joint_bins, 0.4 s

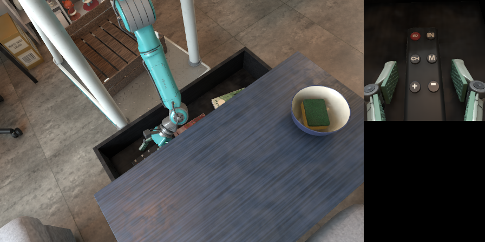R joints 19 9 27 -76 -56 -44, 569 -290 348, -10 -81 -58, -99 12 0, 66. Camera 1039 -356 1357, -41 24 -88, 69 71 -13

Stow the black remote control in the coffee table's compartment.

125 111 168 144 120 103 176
